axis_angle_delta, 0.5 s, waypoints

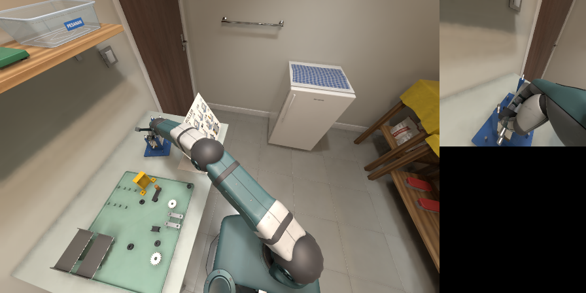R 477 708 153, -20 47 -86, 92 38 -1, 8, tips 16 31 124, 16 63 125, 6 45 64. Base. Camera 12 189 803, 59 13 -80, 21 -98 0

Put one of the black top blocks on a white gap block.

position: 0.0 -0.1 -0.2; gripper: 0.0; thumb: 0.0 0.7 -0.2; index: 0.1 -0.8 -0.2; middle: 0.0 0.0 -0.1
base: 0.0 0.0 0.0
